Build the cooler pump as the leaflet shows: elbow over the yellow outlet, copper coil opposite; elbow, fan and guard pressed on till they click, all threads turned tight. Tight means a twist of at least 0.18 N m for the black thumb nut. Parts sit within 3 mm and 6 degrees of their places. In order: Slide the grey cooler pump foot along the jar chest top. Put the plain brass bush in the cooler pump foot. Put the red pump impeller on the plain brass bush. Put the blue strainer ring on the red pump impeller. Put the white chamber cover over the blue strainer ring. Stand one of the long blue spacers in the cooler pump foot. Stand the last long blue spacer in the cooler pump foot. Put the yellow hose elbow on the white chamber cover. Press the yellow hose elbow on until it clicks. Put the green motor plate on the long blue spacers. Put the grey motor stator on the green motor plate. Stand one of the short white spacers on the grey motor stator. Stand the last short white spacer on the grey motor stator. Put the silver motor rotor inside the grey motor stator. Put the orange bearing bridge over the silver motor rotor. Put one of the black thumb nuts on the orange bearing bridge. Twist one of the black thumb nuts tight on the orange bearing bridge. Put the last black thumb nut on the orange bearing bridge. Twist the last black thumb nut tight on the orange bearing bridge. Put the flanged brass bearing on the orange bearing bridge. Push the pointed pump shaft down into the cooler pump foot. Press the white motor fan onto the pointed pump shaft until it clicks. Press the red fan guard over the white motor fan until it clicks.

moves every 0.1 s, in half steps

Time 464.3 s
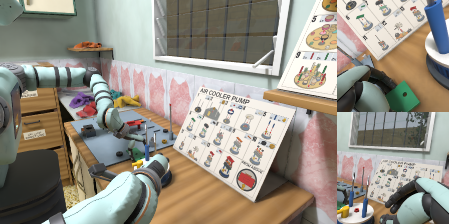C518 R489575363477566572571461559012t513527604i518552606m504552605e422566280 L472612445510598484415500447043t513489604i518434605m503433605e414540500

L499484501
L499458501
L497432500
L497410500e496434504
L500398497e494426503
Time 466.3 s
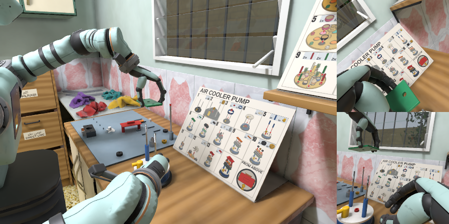C518 R489575363477566572571461559012t513527604i518552606m504552605e422566280 L489546407507598483408499460043t513489604i518434605m503433605e421502468

L500558497
L496558501
L496556501
L497554500
L497538500
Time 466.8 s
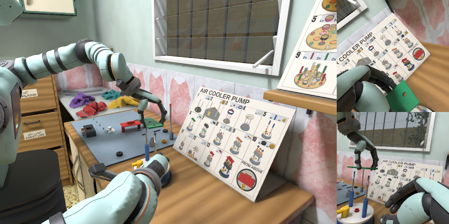C518 R489575363477566572571461559012t513527604i518552606m504552605e422566280 L489563407507598483408500460043t513489604i518434605m503433605e424510468

L496514501
L496500501
hold
hold
hold
L499498501504500499500
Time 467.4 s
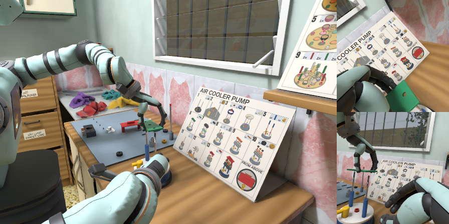C518 R489575363477566572571461559012t513527604i518552606m504552605e422566280 L489564407507598483408500460043t513489604i518434605m503433605e424511469

L499500501507500499500
L496500501508500500500
L496500501508500500500
L497502500507500499500
L497504500507500499500
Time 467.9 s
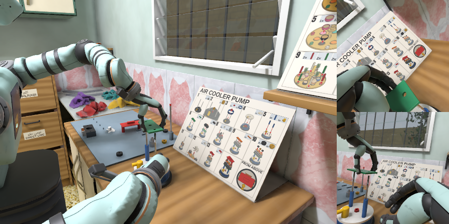C518 R489575363477566572571461559012t513527604i518552606m504552605e422566280 L489565407508599490408503460043t513489604i518434605m503433605e425511466

L496510501
L496514501
hold
hold
hold
